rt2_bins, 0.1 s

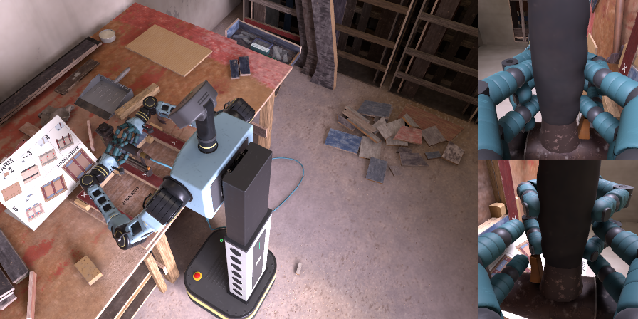R 538 -2 1015, 0 98 -19, 0 19 98, 58, tips 18 -37 131, 19 38 131, -19 37 131, -19 -37 131. L 518 4 1021, 5 -100 2, -2 -2 -100, 33, tips 19 25 130, 19 -24 130, -19 -22 130, -19 24 130. Base. Camera -473 649 2382, 31 -50 -81, -85 -52 -1

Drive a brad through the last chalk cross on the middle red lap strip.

0 128 128 127 128 128 128 123 128 128 128 128 128 128 128 128 128 128 128 128 128 128 125 128 134 128 215 128 128 128 128 128 128 128 128 128 128 128 128 128 128 128
